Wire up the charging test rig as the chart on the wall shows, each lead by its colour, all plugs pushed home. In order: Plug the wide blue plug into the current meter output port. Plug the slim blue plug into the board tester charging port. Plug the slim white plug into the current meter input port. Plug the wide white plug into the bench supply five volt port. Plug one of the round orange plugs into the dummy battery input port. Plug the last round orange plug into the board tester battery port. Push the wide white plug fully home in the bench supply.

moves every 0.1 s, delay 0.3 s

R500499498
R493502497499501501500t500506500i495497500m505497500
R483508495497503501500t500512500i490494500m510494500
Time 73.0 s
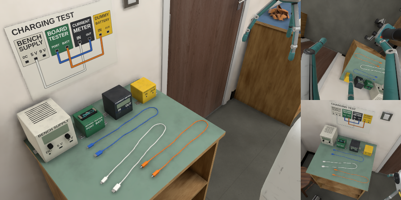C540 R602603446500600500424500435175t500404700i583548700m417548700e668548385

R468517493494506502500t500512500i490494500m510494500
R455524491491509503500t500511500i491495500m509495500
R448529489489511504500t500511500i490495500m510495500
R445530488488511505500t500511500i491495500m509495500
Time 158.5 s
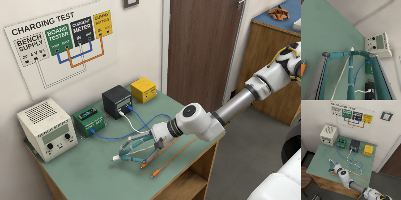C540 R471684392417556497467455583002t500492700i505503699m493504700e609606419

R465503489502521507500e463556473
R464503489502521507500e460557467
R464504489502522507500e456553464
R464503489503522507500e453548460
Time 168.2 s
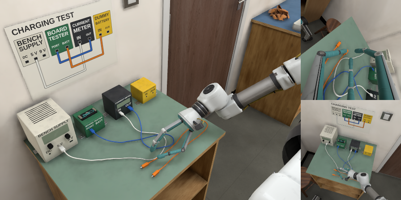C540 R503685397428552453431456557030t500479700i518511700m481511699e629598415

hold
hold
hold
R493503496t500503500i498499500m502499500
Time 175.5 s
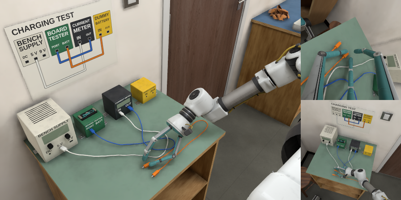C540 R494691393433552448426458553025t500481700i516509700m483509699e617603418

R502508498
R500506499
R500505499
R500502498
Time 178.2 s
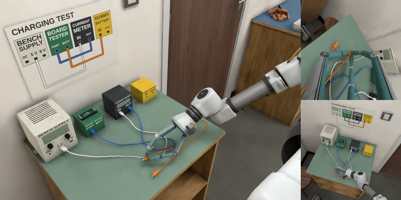C540 R496686395426553459435458563007t500488699i506504698m492507700e626600415

R511502537500522500500
R510502537501522500500
R510502537501522500500
R510502537501522500500
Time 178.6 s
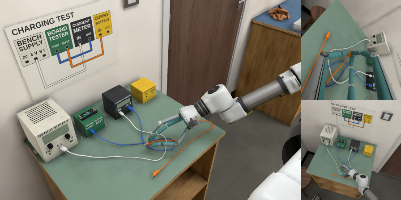C540 R498683409417553479454458578007t500488699i506504698m492507700e636600411

R510502537500522500500
R509501538500522500500
R508501538501523500500
R508501538501523500500
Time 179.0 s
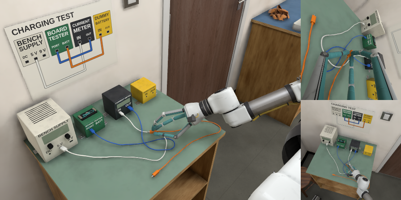C540 R502684425415553502476458588007t500488699i506504698m492507700e643606405

R508501538501523500500e499523489
R508501538501523500500
R507501538501523500500
R505502538500522500500
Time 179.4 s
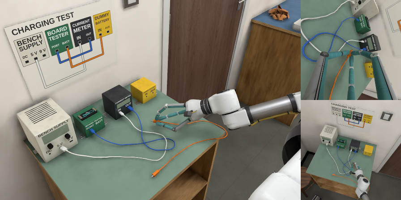C540 R505685440419553525500459591007t500488699i506504698m492507700e646616399

R503502539501521500500
R496504536501519499500
R491505530500515499500
R488503521500510500500
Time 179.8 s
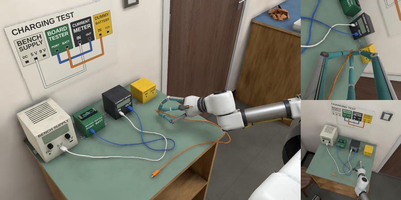C540 R508687456429553546525458587007t500488699i506504698m492507700e643624396

R490502513500506500500
R494501506501504500500
hold
R499499500
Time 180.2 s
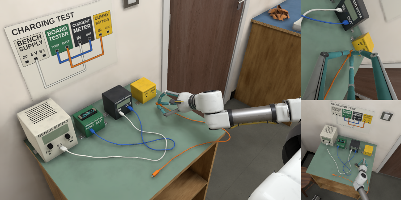C540 R507689468439554558541458581007t500488699i506504698m492507700e635632397

hold
hold
R497499500501504500500e495505500
R494498502502508500500e487512498
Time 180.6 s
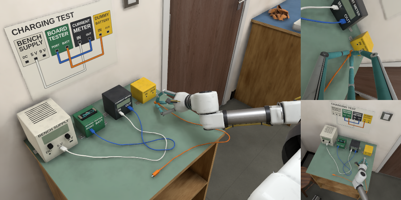C540 R505689471441553561544458579007t500488699i506504698m492507700e632635397

R488498507502507500500e481514500
R484497513502504500500e479510503
R484498515e481505506
R486499514
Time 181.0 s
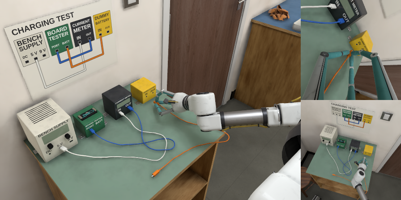C540 R504689472445553565548457576007t500488699i506504698m492507700e630636396

R490498510
R492499506
R495499505
R495499504
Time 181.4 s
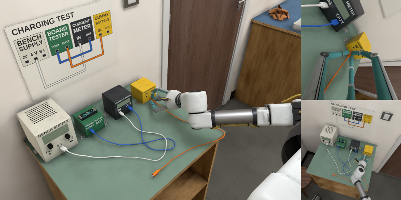C540 R499689477446552567550456575007t500488699i506504698m492507700e623639398

hold
hold
hold
Rt500504499i498499500m505494498
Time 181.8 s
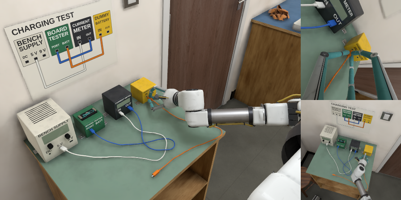C540 R497689479446552566550456575007t500488699i506504698m492507700e620640398

Rt500507498i495497498m508492496
Ri495497498m509492496
Rt500509497i495496498m510491495
Rt500510496i493496497m512490494
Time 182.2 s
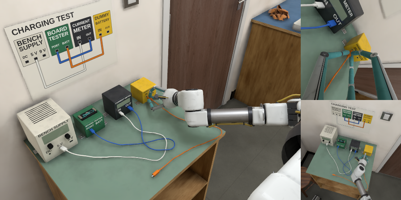C540 R497689479446552566550456575006t500488699i505503698m493507700e619640399

R499498500t500512495i491495496m514488493
Rt500512496
R499499500
R498499500t500513496i490493495m516486492
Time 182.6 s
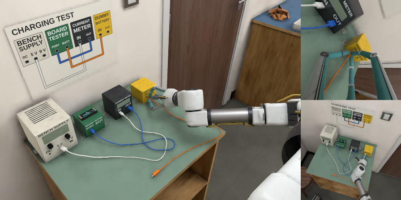C540 R496689479446552566550456575004t500489699i504503697m493507699e619640399

Rt500515495i488492494m518485491
R498499501t500516494i486491494m520484490
R497499502
R496499503
